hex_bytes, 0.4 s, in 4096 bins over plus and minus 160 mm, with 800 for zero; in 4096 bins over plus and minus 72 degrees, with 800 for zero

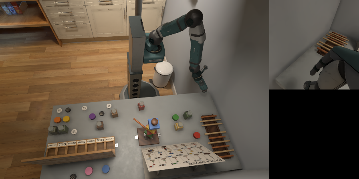R 600 1008 616, 41 89 18, 28 6 -96, 9, tips 15 30 124, 16 63 126, 6 44 74. Base. Camera 1115, 3 86 51, 100 -3 0

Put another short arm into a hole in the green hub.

6A8C587C079980E893E84800800800800800800800800800800800800
